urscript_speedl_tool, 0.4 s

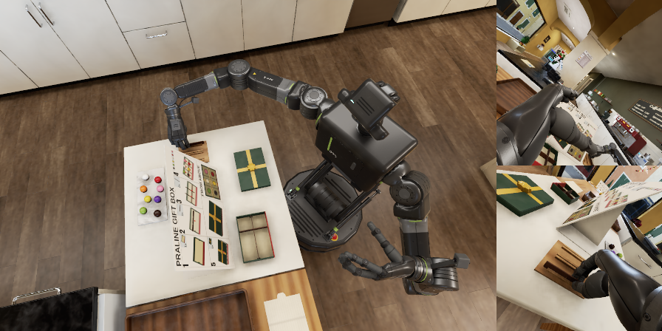R -317 1061 619, 2 99 -10, 19 -10 -98, 0, tips 15 40 125, 24 53 126, 6 54 125, -10 40 66, -21 39 60. L 249 708 128, -68 -5 73, 70 25 67, 96, tips 15 12 123, 21 -106 124, 4 -106 125, -13 -107 122, -28 -104 102. Base. Camera 1940, -3 90 43, 100 4 0

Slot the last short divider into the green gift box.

speedl(in_tool([0.000, 0.003, -0.039, 0.00, 0.00, 0.00]), a=5) # right
rq_move(255) # right
set_thumb([0.000, 0.010, -0.003]) # right
set_index([0.000, -0.006, -0.001]) # right
set_middle([0.000, -0.003, -0.001]) # right
set_ring([0.000, -0.002, -0.011]) # right
set_little([0.002, 0.003, -0.011]) # right
speedl(in_tool([0.000, 0.000, 0.000, 0.00, 0.00, 0.00]), a=5) # left
rq_move(0) # left
set_thumb([0.000, 0.000, 0.000]) # left
set_index([0.000, 0.000, 0.000]) # left
set_middle([0.000, 0.000, 0.000]) # left
set_ring([0.000, 0.000, 0.000]) # left
set_little([0.000, 0.000, 0.000]) # left
set_base([0.000, 0.000, 0.000])
